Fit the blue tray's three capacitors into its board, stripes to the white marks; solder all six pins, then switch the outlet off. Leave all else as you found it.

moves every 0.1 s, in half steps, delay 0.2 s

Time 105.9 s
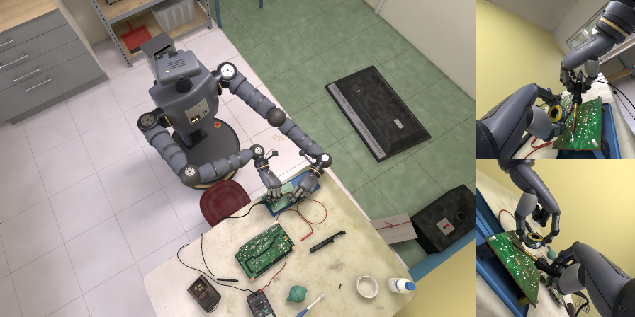C568 R528822334498573432563448443013t516532624i521561626m504560625r488559622l473557609e438791351 L551825336450568446538573557035t514478624i523429625m507427625r490457556l478458551e536812432

Lt503484496
hold
hold
hold
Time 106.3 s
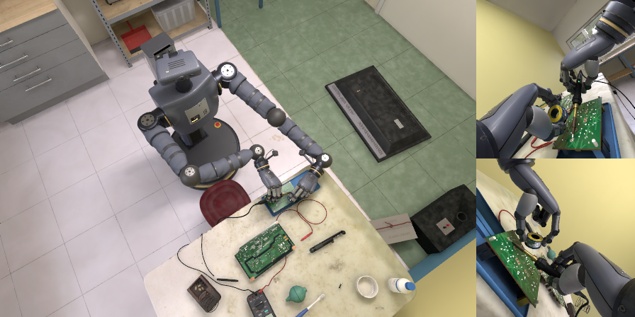C568 R528822334498573432563448443013t516532624i521561626m504560625r488559622l473557609e438791351 L551825336450568446538573557035t515477624i523428625m507427625r490457556l478458551e536812432

hold
hold
hold
hold
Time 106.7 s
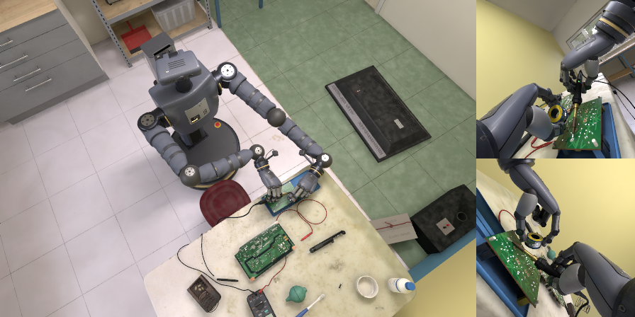C568 R528822334498573432563448443013t516532624i521561626m504560625r488559622l473557609e438791351 L551825336450568446538573557035t515477624i523428625m507427625r490457556l478458551e536812432

hold
hold
hold
hold
